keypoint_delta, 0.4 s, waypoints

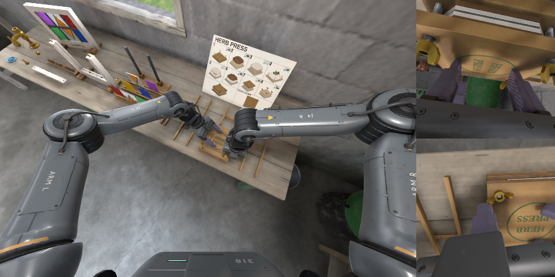R 112 645 176, 0 100 0, -95 0 30, 0. L 41 654 258, 64 70 -30, 43 0 90, 70. Base. Head 0 69. Camera 734, 0 93 37, 100 0 0

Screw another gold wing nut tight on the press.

R480498463504500497496500499 L501501499498502500498502500 B500500500 E499500
